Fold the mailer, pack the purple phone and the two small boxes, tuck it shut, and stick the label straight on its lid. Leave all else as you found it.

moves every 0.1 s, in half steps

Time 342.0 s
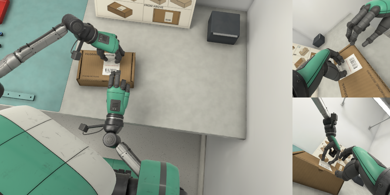C570 R476730352506550586508414550043t515518624i524576625m506576625r490540566l479539559e531721236 L471736378501600500400501505026t516473625i524432625m506433626r490460566l479461560e386682325

R558472492 L497510461m500499499
R557472493 L498522481t499501500
R557474493e551476487 L499518498
R557476495500500500500 L501506502
R558476497 L500496500
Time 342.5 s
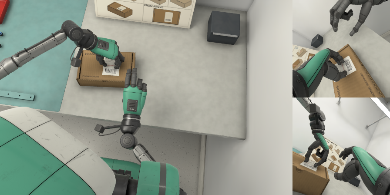C570 R492723350505550586508414550056t515511624i524582625m506583625r490540566l479539559e543715232 L470738373500600500400500505027t516474625i524432626m506432625r490460566l479461560e383683324

R557476495 L500486496
R557472495 L498486477500500500500
R552474493 L498494459
R533482495 L498512463
R514494498 L500520482
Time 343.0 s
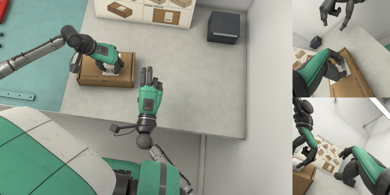C570 R504718348505550586508414550056t515511624i524582625m506583625r490540566l479539559e554708229 L470737367500600500400500505028t515475625i524432626m506432625r490460566l479461560e379683322

L499518498
hold
hold
hold
L500486500t500505499i500495499m501494500
L496464500t500512499i500490499m501487500
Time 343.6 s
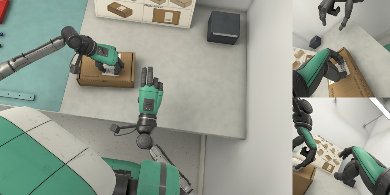C570 R504718349506550586508414550056t515511624i524582625m506583625r490540566l479539559e554708229 L470737366500600500400500505033t515477624i524429625m506428625r490460566l479461560e379684322

L483446501t500515500i500487500m500486500
L462444498t500509500m500492500e463472497
L433454494e442472485
L412464493
L403472491
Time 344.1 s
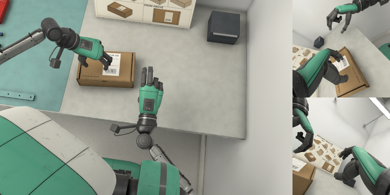C570 R504718349505550586508414550056t515511624i524582625m506583625r490540566l479539559e554708229 L456725366500600500400500505056t515488624i524418625m507418625r490460566l479461560e367678320

L402472493
L402472493
L404474493
L404472493
L408474493
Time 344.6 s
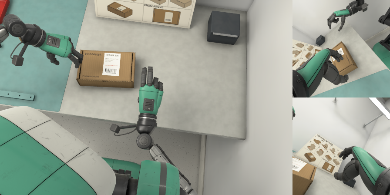C570 R504718349505550586508414550056t515511624i524582625m506583625r490540566l479539559e554708229 L432718364501600500400501505056t515489624i524418625m507418625r490460566l479461560e351673309

L440482495
L477492498
hold
hold
hold
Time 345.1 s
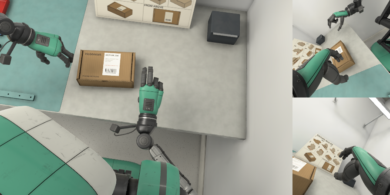C570 R504718349506551586508414550056t515511624i524582625m506583625r490540566l479539559e554708229 L426717364500600500400500505056t515489624i524418625m507418625r490460566l479461560e347671306

L499500498
hold
hold
hold
hold
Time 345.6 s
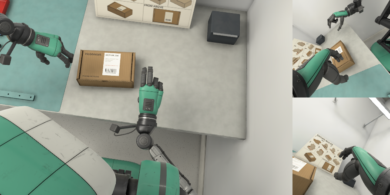C570 R504718349506550586508414550056t515511624i524582625m506583625r490540566l479539559e554708229 L426717363500600500400500505056t515489624i524418625m507418625r490460566l479461560e347671306

hold
hold
hold
hold
hold
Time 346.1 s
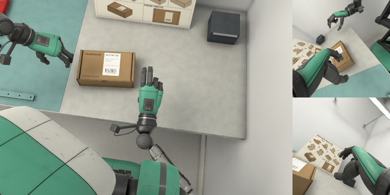C570 R504718349506550586508414550056t515511624i524582625m506583625r490540566l479539559e554708229 L426717363500600500400500505056t515489624i524418625m507418625r490460566l479461560e347671306

done
